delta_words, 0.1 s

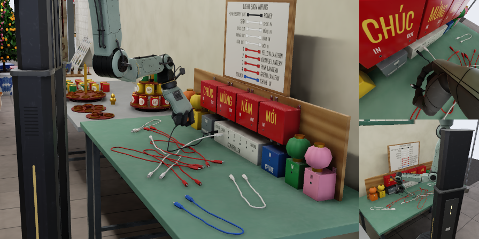R 15 489 1953, -5 91 40, 60 35 -72, 0, tips 23 44 129, 29 65 131, 8 52 82, -13 50 73. Base. Camera 546, 0 23 97, 100 -2 0

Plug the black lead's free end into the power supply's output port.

R right 34 down 7 away 9 tipaway 2 cw 14 tipleft 1 open 1t501513494i499487492m500500499r500500500
